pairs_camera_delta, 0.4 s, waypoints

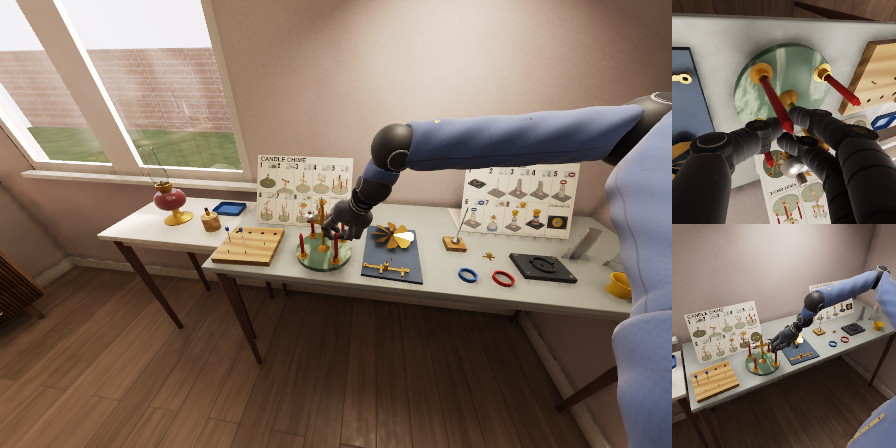R 5 31 721, -30 43 85, -92 -37 -14, 0, tips 0 -12 176, 15 14 179, -15 3 175. Base. Head -7 34. Camera 1375, 0 -82 -57

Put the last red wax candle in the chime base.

position x=+0 y=+8 z=+7 rotation rx=-0.6 ry=-0.3 rz=+0.5 thumb thumb_x=+0 thumb_y=+11 thumb_z=-5 index index_x=+0 index_y=-16 index_z=-7 middle middle_x=+0 middle_y=-1 middle_z=+0 | base forward=+0 left=+0 turn_left=+0.0
